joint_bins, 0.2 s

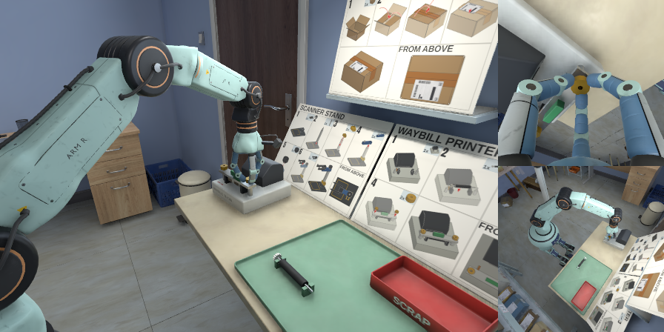R joints -13 37 66 -3 67 -168, 579 136 110, -1 -1 -100, -100 -3 1, 20, tips 0 -18 146, 15 8 146, -15 10 146. Torso joints 191. Base. Camera 32 -499 488, 60 70 -37, 75 -67 -5

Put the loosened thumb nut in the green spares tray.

128 128 126 128 130 128 8 128 128 128 128 128 128 128 128 128 128 128 128 128
